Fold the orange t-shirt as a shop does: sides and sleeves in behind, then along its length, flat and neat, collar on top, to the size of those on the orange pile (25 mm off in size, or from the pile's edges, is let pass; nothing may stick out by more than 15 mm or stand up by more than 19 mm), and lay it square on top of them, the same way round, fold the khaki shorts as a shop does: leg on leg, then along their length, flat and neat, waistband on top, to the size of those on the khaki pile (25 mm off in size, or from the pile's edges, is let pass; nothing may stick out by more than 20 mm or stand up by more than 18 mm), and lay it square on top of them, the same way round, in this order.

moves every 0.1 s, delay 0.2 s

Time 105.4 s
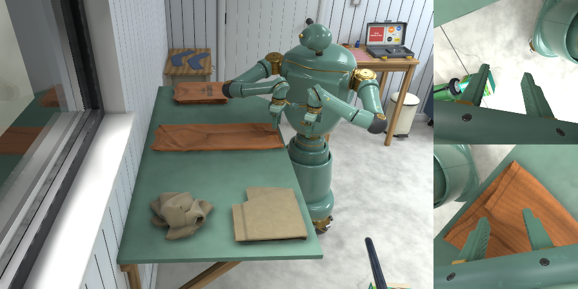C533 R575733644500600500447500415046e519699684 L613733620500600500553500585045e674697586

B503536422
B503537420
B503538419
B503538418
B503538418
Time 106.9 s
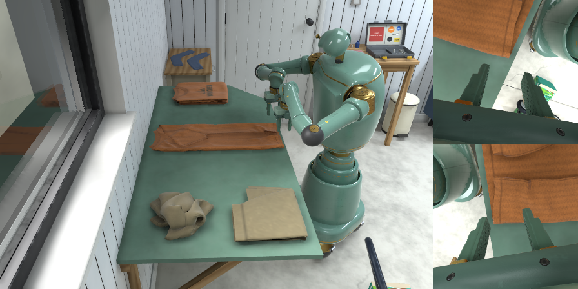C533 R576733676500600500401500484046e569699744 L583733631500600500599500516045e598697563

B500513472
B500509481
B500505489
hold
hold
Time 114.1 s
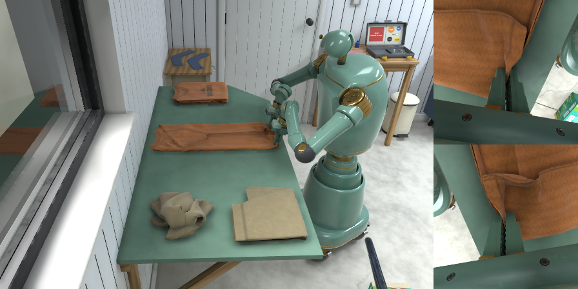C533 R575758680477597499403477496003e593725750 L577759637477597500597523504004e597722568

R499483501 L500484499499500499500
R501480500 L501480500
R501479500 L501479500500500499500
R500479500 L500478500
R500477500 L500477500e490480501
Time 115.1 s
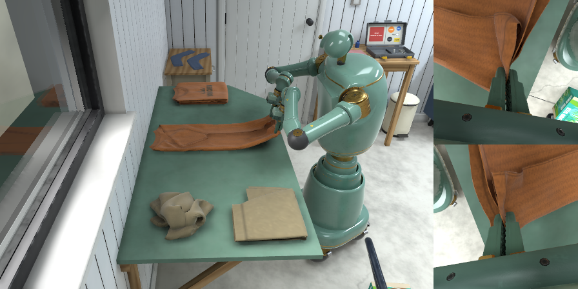C533 R575740681477597499403477496003e583705750 L577741637478598499597522504004e587704568

R500483500 L501483500
R501487500 L500487500
R501493500 L500493500
hold
hold
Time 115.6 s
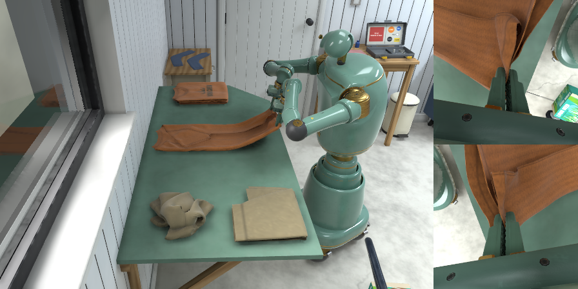C533 R575729680477597499403477496003e580695750 L577730637478598499597522504004e584693568

hold
hold
hold
R501498500 L501498500
R501491500500500498500 L501491500500500498500
R501483501500500497500 L501482499500500497500
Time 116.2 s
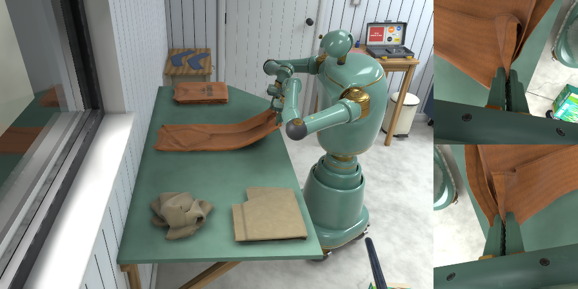C533 R575728680478597499403478496003e580695750 L577729637478598499598522504004e584693568

R501477501501500496500 L501476499500500496500e497481500
R501474501501499496500 L502473500500500496500e497479501
R501471500500499496500e499469501 L501471500500501496500
R501470501500500496500 L501469499500501496500
R501471501501500496500 L502469499500500496500e503464497
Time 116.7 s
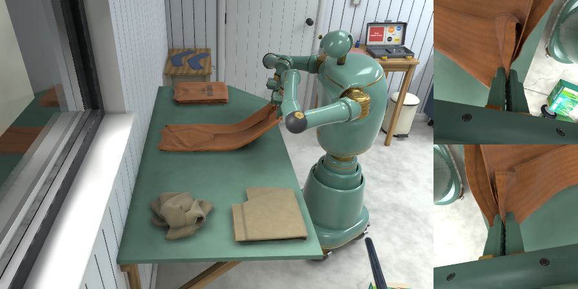C533 R575717681484599499401484495003e578685750 L577718637484599499599516504004e583684568

R501472500501500496500 L501471500500500496500e503467499
R500473500500500496500e504470501 L500472500500500497500
R500473501500500496500 L501473500500500497500
R501472501500500496500 L502473500500500496500
R501473500500500497500 L501473499500500496500e508471499
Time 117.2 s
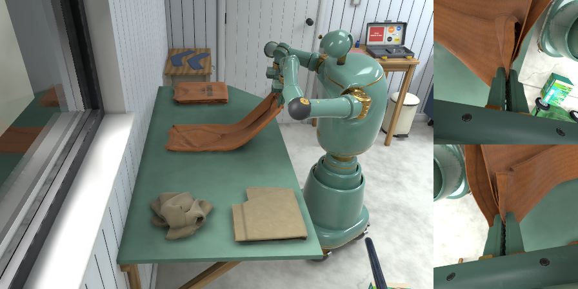C533 R575702681491600500400491496003e579669750 L577702637491600500599509504004e584668567

R500475500500500497500e508472499 L500474499500500496500
R500477500501500496500e509472499 L501476500500500497500e503487501
R501481501501500496500e510474501 L502481500500500497500e508480502
R500486501500500497500e512474501 L500486500500500497500e511475499
R501491500e509482502 L501491500500500498500e508484499
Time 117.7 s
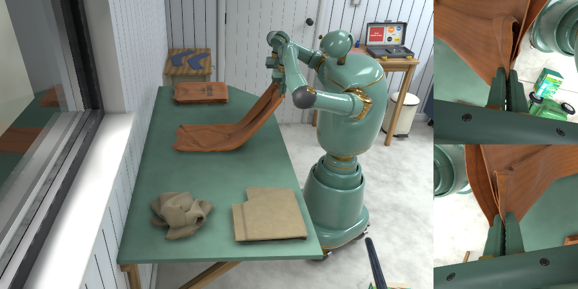C533 R575688681498600500400498495003e583654750 L577689637498600500600502504004e587656568

hold
hold
hold
hold
L501499500
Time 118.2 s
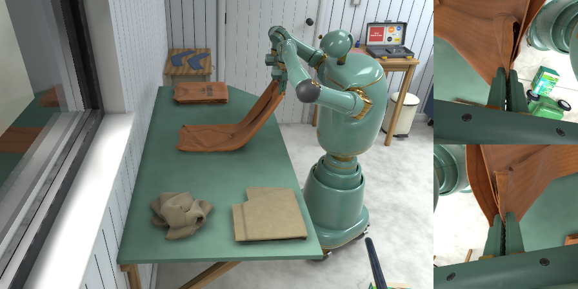C533 R575685681500600500400500496003e586647750 L577686636500600500600500504004e590649568

hold
R501500501 L501500500
hold
R502499500
L501499500
hold
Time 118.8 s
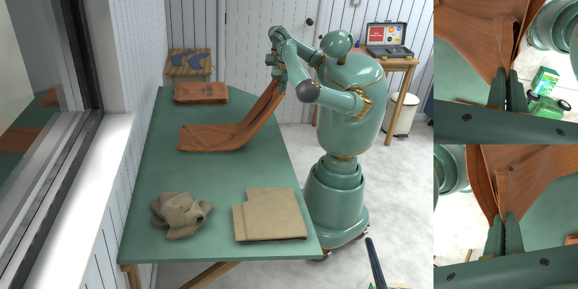C533 R575685681500600500400500496003e586647751 L577686636500600500600500504004e590649568

hold
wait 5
B496500499
B486500499
B473500500
B461500501
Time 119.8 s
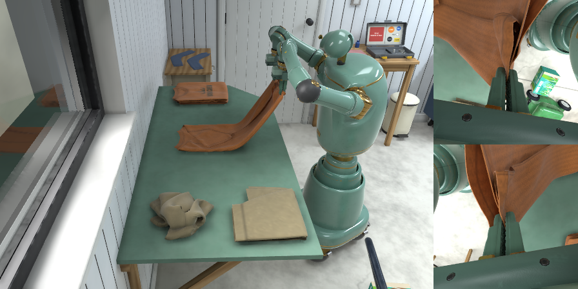C533 R575685681500600500400500496003e587647751 L577686637500600500600500504004e590649568

R504498500 B452500500
B444499500
B439499500
B438500500
B439500500
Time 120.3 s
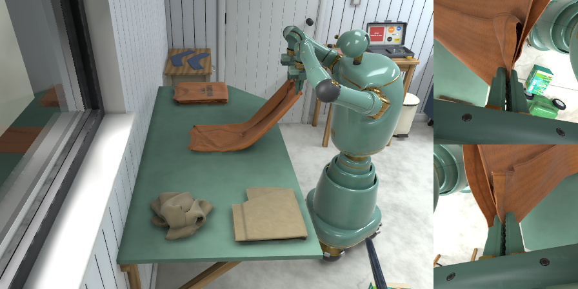C533 R598685682500600500400500496003e609647751 L600686637500600500600500504004e613649569

B442499500
B449499500
B458500500
B469500500
B482500500
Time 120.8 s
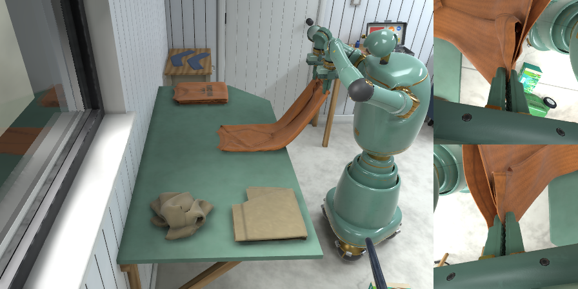C533 R630685684500600500400500496003e641647753 L632686639500600500600500504004e644649570

hold
R498501500500500499500
R499500500
hold
hold
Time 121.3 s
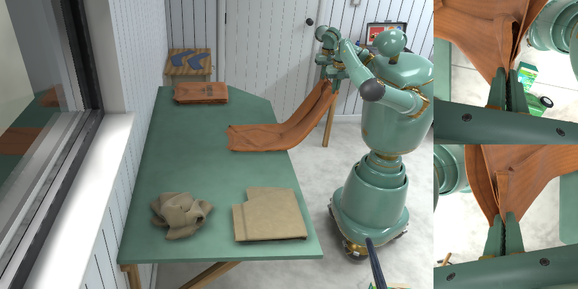C533 R638685684500600500400500496003e650647753 L640686639500600500600500504004e653649570

hold
hold
hold
hold
hold
